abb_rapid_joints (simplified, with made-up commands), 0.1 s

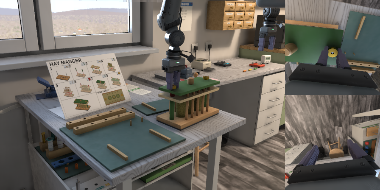R joints 63 73 -85 142 -83 -21 157, 254 -299 1042, 0 0 -100, 0 100 0, 94. L joints 7 89 -51 120 -51 -21 115, 239 441 937, 0 0 -100, -3 100 0, 29. Torso joints 580. Base. Camera -606 1207 1253, 78 -55 -30, -58 -81 0
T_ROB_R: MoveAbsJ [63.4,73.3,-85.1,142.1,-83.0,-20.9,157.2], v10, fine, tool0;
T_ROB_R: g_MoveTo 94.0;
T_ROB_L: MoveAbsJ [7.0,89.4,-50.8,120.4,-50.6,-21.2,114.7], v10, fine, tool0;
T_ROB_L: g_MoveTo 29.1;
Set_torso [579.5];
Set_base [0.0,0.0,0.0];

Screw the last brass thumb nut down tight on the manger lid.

T_ROB_L: MoveAbsJ [6.8,89.5,-50.7,120.4,-50.5,-21.1,88.6], v10, fine, tool0;
T_ROB_L: g_MoveTo 17.0;
Set_base [0.1,-0.2,0.0];
